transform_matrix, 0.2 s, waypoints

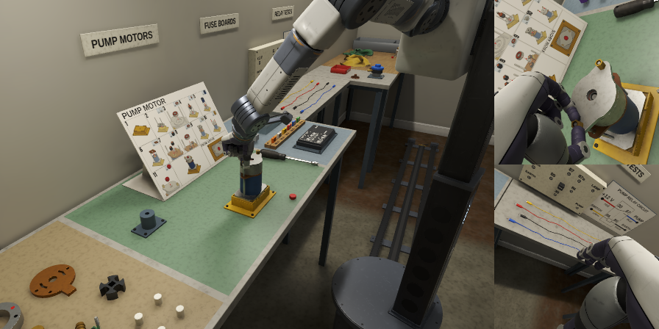R 305 -470 496, 0 0 -100, 100 0 0, 96, tips 15 -12 123, 21 106 124, 4 106 125, -13 107 122, -28 104 102. L 323 561 145, 1 0 -100, -87 48 0, 0, tips 18 -35 106, 19 -55 108, 7 -44 63, -10 -41 57, -22 -41 52. Camera -264 1165 608, 60 -64 -48, -73 -69 0
right matrix: 0.000 1.000 0.000 0.305 1.000 0.000 0.000 -0.470 0.000 0.000 -1.000 0.496; gripper: 0.096; thumb: 0.015 -0.012 0.123; index: 0.021 0.106 0.124; middle: 0.004 0.106 0.125; ring: -0.013 0.107 0.122; little: -0.028 0.104 0.102
left matrix: -0.484 -0.875 0.007 0.323 -0.875 0.485 0.003 0.561 -0.006 -0.005 -1.000 0.145; gripper: 0.000; thumb: 0.018 -0.035 0.106; index: 0.019 -0.055 0.108; middle: 0.007 -0.044 0.063; ring: -0.010 -0.041 0.057; little: -0.022 -0.041 0.052

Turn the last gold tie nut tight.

left matrix: -0.772 -0.636 0.000 0.324 -0.636 0.772 -0.004 0.560 0.003 -0.004 -1.000 0.145; thumb: 0.019 -0.049 0.099; index: 0.022 -0.041 0.099; middle: 0.007 -0.045 0.063; ring: -0.010 -0.043 0.056; little: -0.021 -0.041 0.051
